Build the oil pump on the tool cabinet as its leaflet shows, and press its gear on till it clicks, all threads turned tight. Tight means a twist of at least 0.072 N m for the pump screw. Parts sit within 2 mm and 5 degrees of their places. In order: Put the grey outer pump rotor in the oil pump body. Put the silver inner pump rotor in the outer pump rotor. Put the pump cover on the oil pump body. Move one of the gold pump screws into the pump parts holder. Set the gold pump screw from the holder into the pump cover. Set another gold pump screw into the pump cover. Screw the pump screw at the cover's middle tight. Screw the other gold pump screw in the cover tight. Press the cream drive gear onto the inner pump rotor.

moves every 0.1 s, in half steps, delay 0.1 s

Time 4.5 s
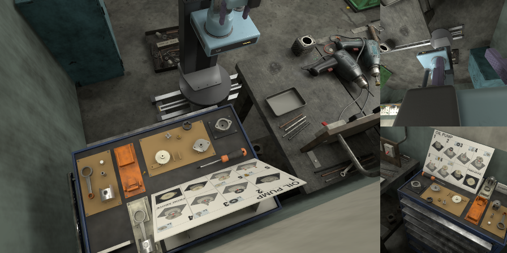C566 R547639408500600500406500465072e545603488

hold
B500497500
B500488500
B500477500
B499466501
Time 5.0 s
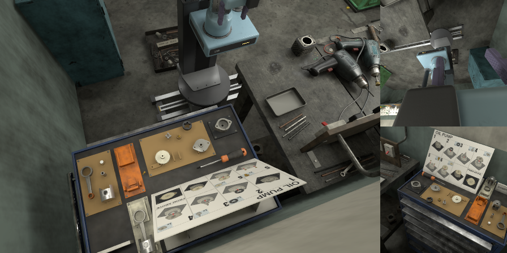C566 R542639406500600500406500465072e541603487

B499456501
B500448501
B499443501
B499439501
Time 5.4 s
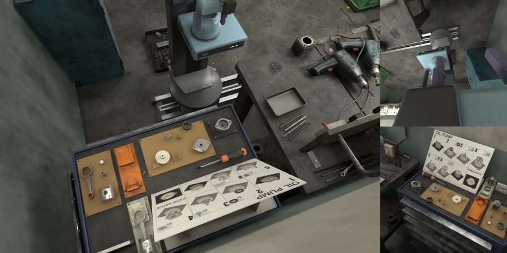C566 R525639400500600500406500465072e526603482

B500438501
B499440500
B498443500
B499448501
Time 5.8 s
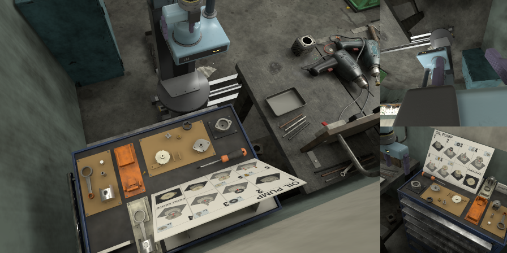C566 R496639390500600500406500465072e495603471

B500467501
hold
hold
hold
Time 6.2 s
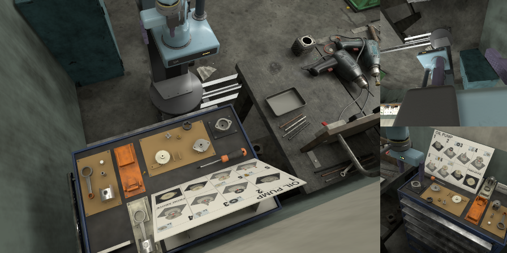C566 R489639387500600500406500465072e487603468

hold
hold
hold
hold
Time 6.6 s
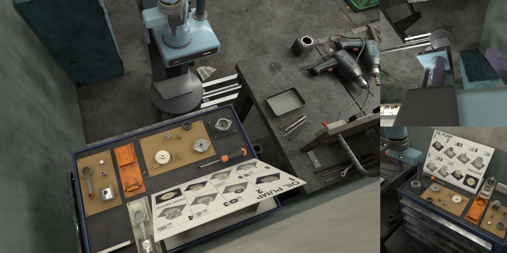C566 R489639387500600500406501465072e487603468

hold
hold
R505508489500500500478
R512520475500498500500
R523542455500496500500
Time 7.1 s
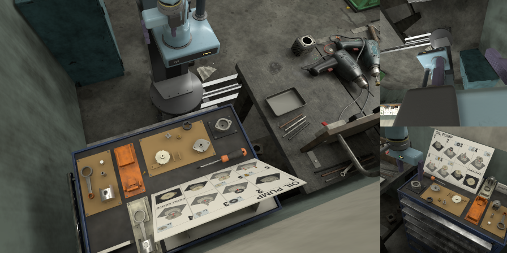C566 R489640386500600500406500465071e487603467

R528560444500496500500
R531574437500494500500
R533582438500494500500
R533590438500494500500
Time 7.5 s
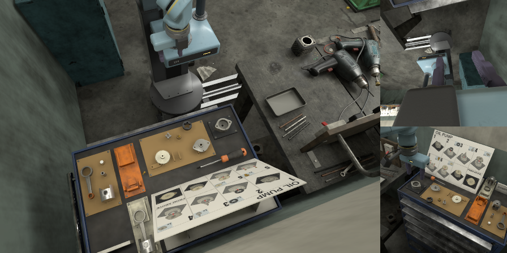C566 R495652375500600501408501461050e488607456

R530590439497496501500
R529592441497496501500
R528592444500496500500
R527594446500496500500
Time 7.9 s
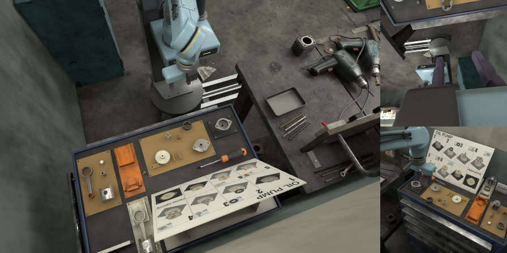C566 R502672362500600500409500458050e490613442

R526596448498496499500
R523592455498496499500
R520584461499496502500
R515564472
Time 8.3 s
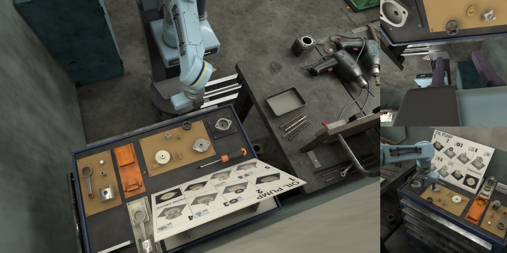C566 R508693351500600500411501455050e492622429

R507540484
R501516494498500499500
hold
hold
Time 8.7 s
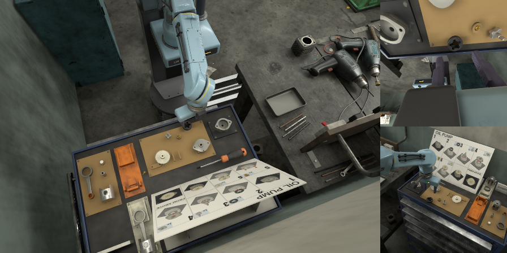C566 R510703347500600500411500454050e494627423

hold
R500500500
R500502500
R497512501
R496526505
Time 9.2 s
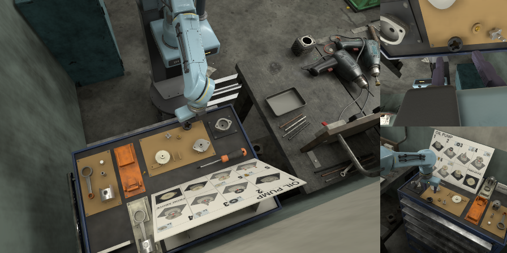C566 R510703347500600500411500454050e494627423

R493540506
R490548507
R491548505
R493544506
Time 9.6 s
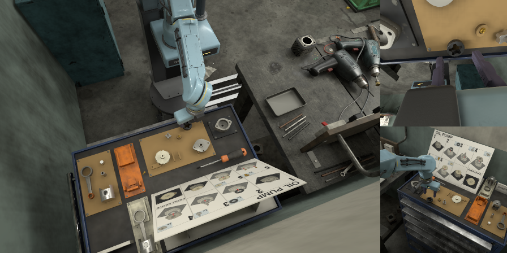C566 R508712348500600500411500454050e493629421

R496534505
R497520501
R495508496
R494502495
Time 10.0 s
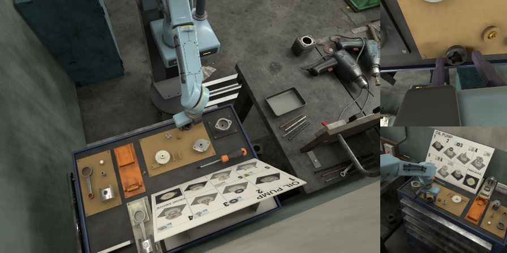C566 R507718348500600500411500454050e493630420

hold
hold
R500500500500500500460
R500500500501500498460
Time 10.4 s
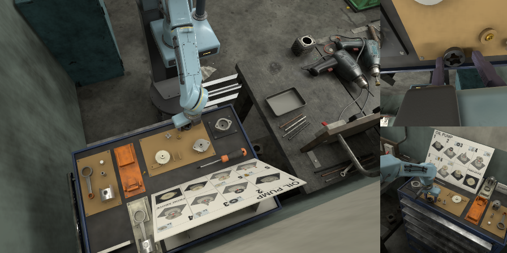C566 R506719348500600500411500454050e492630420

R500500500501500498460
R500500500500500500461
hold
hold
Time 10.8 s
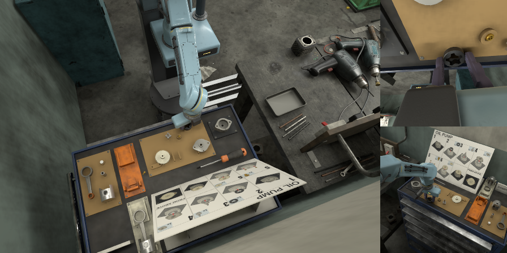C566 R506719348500600500411500454038e492630420

hold
hold
R500496500
R502488501
R512476499500504500500
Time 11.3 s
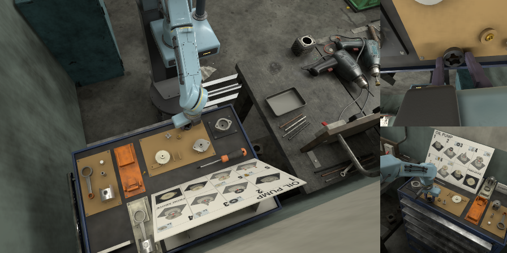C566 R506719348500600500411500454037e492630420

R527468499500512500500
R550464496500522500500
R573462494500532500500
R592472491500538500500
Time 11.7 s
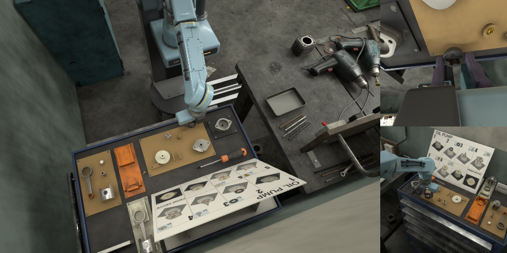C566 R512712347501600500407500463037e496629421

R601484491500542500500
R598498492500542500500
R589508492500538500500
R564512494500526500500
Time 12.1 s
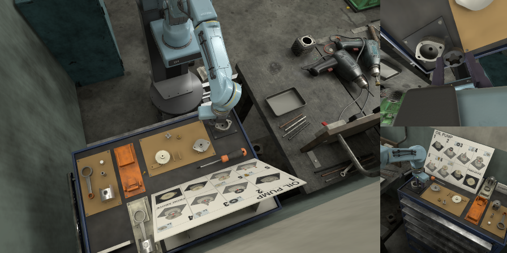C566 R534708346500600500400500493037e509633420

R539510496500516500500
R516506499500508500500
R504502500
hold
